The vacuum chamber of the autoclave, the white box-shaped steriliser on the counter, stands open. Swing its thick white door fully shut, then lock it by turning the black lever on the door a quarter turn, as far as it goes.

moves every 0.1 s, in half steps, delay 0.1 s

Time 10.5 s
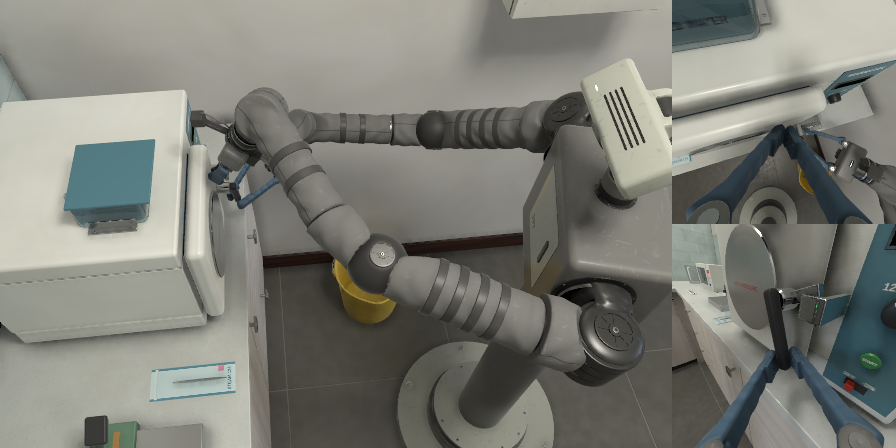C556 R444782455439518423421481558016e568769501 L443739441453587515530500595000e524701367

R506502465454500491500
R506500471461500492500
R504500478472500493500
R502500487485500495500
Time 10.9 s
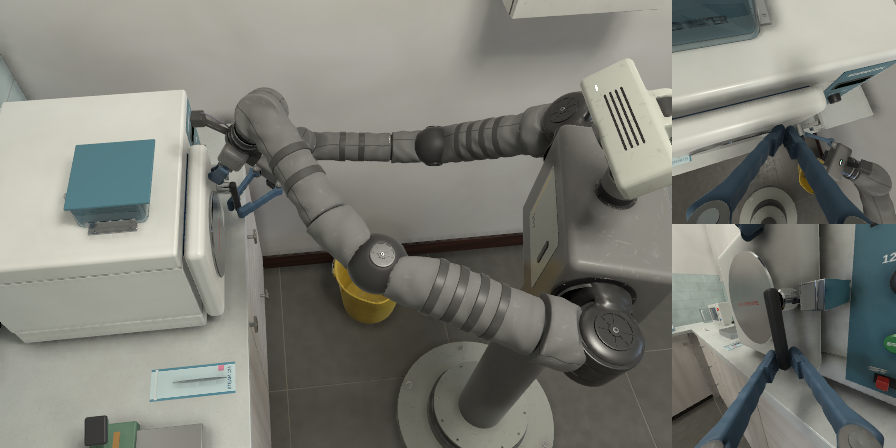C556 R445782450439499421421499561017e567774494 L443739441453587515530500595000e524701367

R502502493493500495500
hold
hold
R503502494496500496518
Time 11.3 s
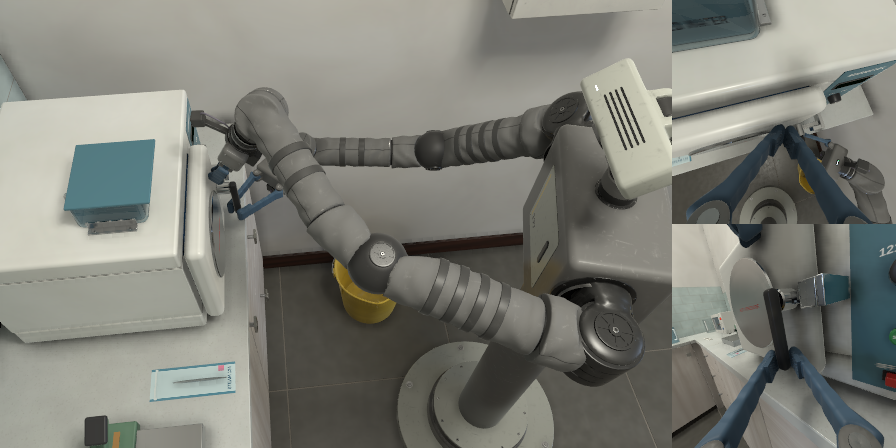C556 R445782449439497421421501561017e568774494 L443739441453587515530500595000e524701367

L496502498
hold
hold
R500500503497500497515 L499500499
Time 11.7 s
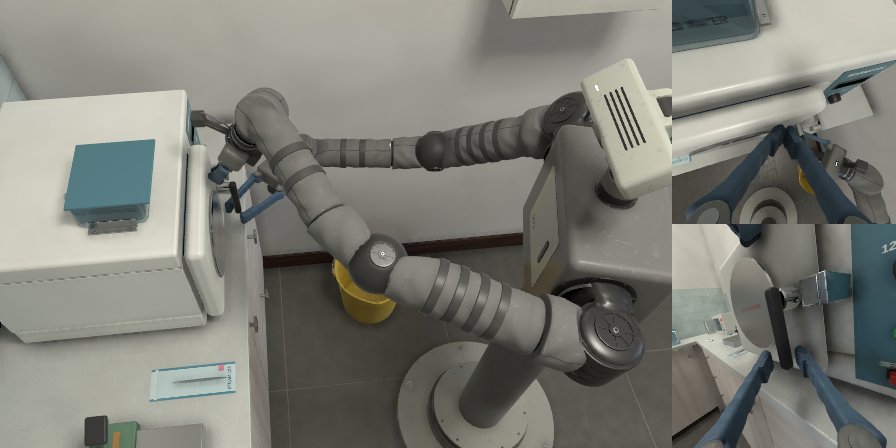C556 R446783448439496421421503561035e568775494 L443739441452587515530500595000e524701367

R512500516 L517492495
R528502534500500500540 L542484489500500500537
R561502547500500500540e562532541 L577472484
R590502551500500500540 L600464479500500500540
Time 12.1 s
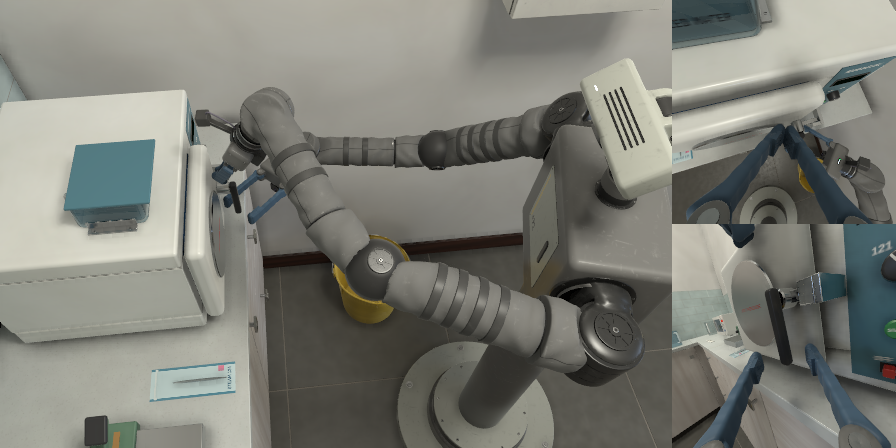C556 R450783453439496421421504561090e573777497 L448737440452586515530500595000e522700361

R611498548500498500534 L612460477499500499540
R616490541 L612460477499500499540
R602486529 L596468481499500496540
R581486518 L576474482499500496540
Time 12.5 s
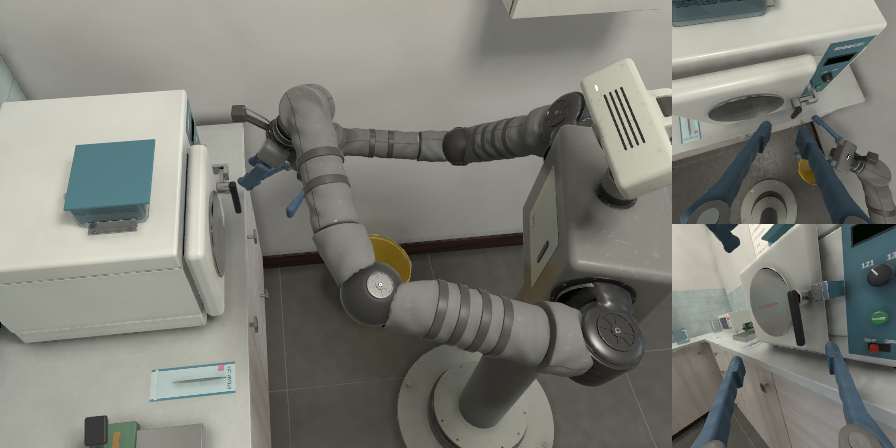C556 R468782460439497421421504561124e591784508 L466730436451586515530500595055e521695349

R551490508 L547484490499500496540
R524494505 L524492494499500499540
L510498499499500499529
hold
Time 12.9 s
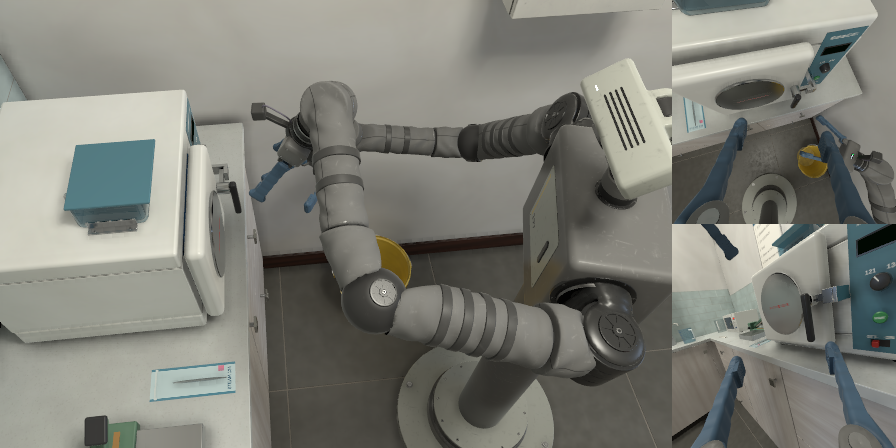C556 R474780461439497421421504561124e598785510 L472728435452586515530500595124e522693347

L500500500
hold
hold
hold
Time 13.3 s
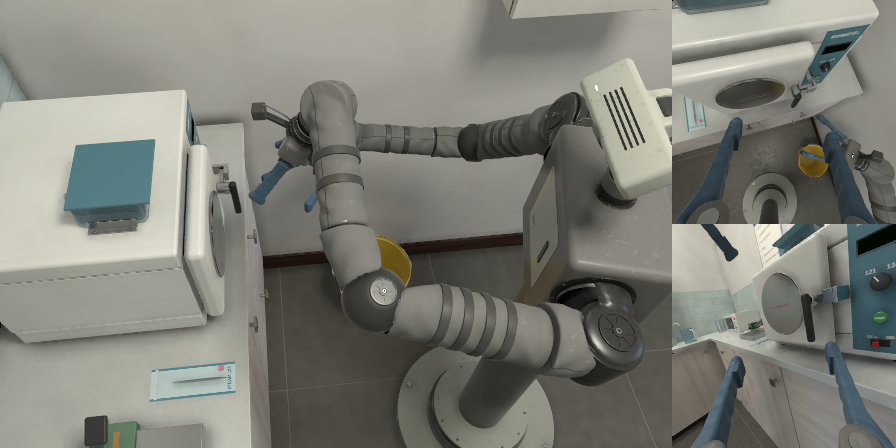C556 R474780461439496421421504561124e597785510 L472728435452587515530500595124e522693347

hold
hold
hold
hold
